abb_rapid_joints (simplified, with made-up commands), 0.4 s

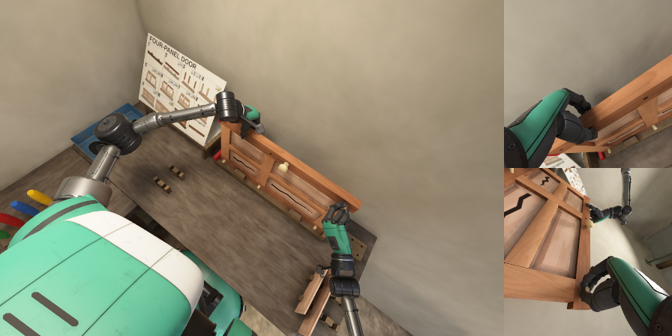R joints 62 87 -80 117 71 31 -67, 543 -276 322, 100 -1 1, 0 94 34, 4, tips 16 36 124, 24 54 125, 6 56 125, -10 40 62, -21 39 55. L joints 85 38 -63 95 55 -88 49, 582 131 330, 1 0 -100, -100 1 -1, 26, tips 12 -24 127, 23 -65 124, 6 -65 123, -10 -40 61, -21 -40 55. Torso joints 306. Base. Camera 139 -117 964, 45 21 -87, 59 -80 12
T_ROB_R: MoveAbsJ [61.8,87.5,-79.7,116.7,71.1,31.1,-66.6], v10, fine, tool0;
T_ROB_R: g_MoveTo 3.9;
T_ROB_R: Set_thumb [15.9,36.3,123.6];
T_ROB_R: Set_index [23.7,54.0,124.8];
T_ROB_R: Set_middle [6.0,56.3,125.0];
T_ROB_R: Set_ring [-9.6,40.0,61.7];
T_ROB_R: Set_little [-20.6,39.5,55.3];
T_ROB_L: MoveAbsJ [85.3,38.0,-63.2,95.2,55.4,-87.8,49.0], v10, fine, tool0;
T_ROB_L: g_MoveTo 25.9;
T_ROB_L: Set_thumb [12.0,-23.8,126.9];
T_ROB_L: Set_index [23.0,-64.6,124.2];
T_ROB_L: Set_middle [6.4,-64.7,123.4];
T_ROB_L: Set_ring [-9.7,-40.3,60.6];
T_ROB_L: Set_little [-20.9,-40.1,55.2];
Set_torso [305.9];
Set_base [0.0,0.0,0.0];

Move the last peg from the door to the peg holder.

T_ROB_R: MoveAbsJ [59.8,94.9,-80.6,124.3,73.6,33.4,-68.7], v100, fine, tool0;
T_ROB_R: g_MoveTo 0.0;
T_ROB_R: Set_thumb [16.3,46.2,120.1];
T_ROB_R: Set_index [22.7,50.2,123.5];
T_ROB_R: Set_middle [5.6,50.4,122.0];
T_ROB_R: Set_ring [-9.6,40.0,58.8];
T_ROB_R: Set_little [-20.6,39.7,52.8];
T_ROB_L: MoveAbsJ [85.2,38.1,-63.3,95.4,55.3,-87.7,49.0], v10, fine, tool0;
T_ROB_L: g_MoveTo 10.7;
T_ROB_L: Set_thumb [11.9,-32.6,125.7];
T_ROB_L: Set_index [22.7,-60.2,123.1];
T_ROB_L: Set_middle [5.7,-60.6,122.1];
T_ROB_L: Set_ring [-9.9,-40.4,60.9];
T_ROB_L: Set_little [-20.4,-40.2,55.2];
Set_base [0.1,0.1,0.0];
